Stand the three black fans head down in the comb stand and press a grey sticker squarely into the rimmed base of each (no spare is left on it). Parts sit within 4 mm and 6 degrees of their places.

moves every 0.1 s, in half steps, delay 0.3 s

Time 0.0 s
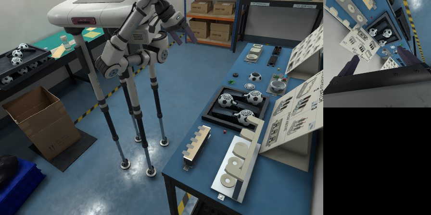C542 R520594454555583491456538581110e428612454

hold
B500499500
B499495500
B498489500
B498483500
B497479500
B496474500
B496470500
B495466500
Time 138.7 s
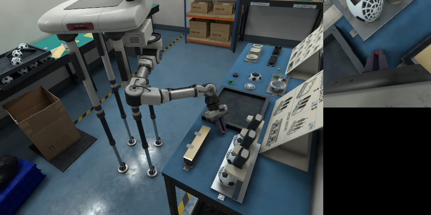C542 R561702417529581449413500451011e455645437

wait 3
R498502500
R498500500
hold
R500500500502502500513
hold
R500500500500500500500
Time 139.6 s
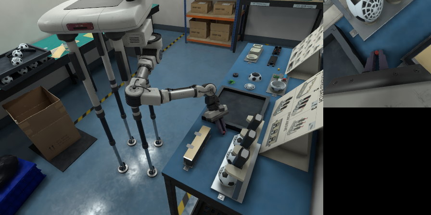C542 R561702417529581448413500451011e454645437

hold
hold
hold
hold
hold
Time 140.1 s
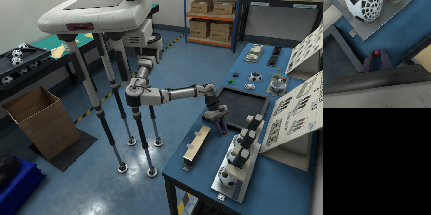C542 R560702417528581449413500451024e454645437

R500488502
R497476504
R495468507
R492464511e492478501
R489454517e494466501
R486444524500500500511
R481438533502498500500
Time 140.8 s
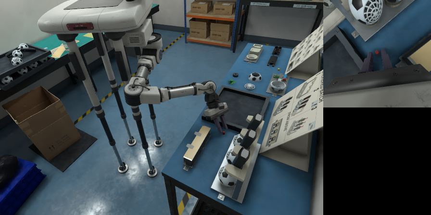C542 R560698418528581449413500452024e454643437

R478430541506498501535
R472426550508498501500e477464507
R469422556512496500540e474462510
R467422560514494500540e472464512
R469424560514494500540e474466512
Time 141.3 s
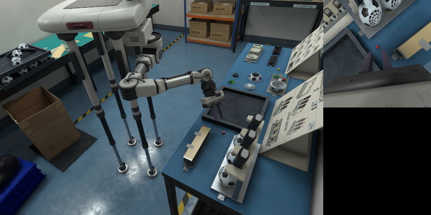C542 R556683426529582450413501451024e450635438

R471430554512494500538e480466513
R475440547510496502532e485478508
R481456533508498501500e491486505
R488472523506498501500e495490503
R496486512e498492502
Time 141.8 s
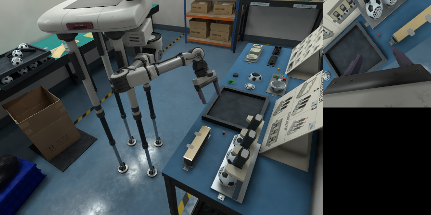C542 R547661443532587462416507447100e442624441

hold
hold
R500500500
hold
hold
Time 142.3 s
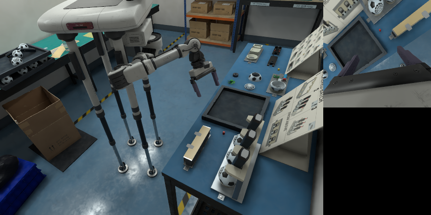C542 R545655447532588465416509446110e442623442

hold
hold
hold
hold
hold
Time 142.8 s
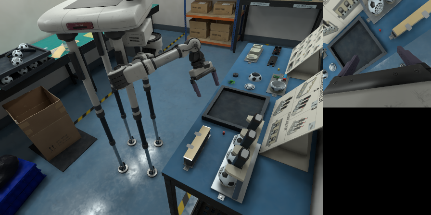C542 R545655447532588465416509446110e442623442

hold
hold
hold
hold
hold
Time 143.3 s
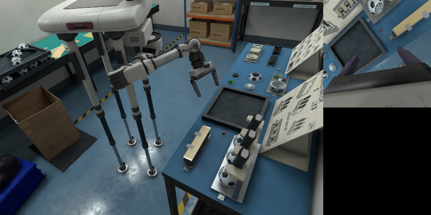C542 R545655447532588465416509446110e442623442

done
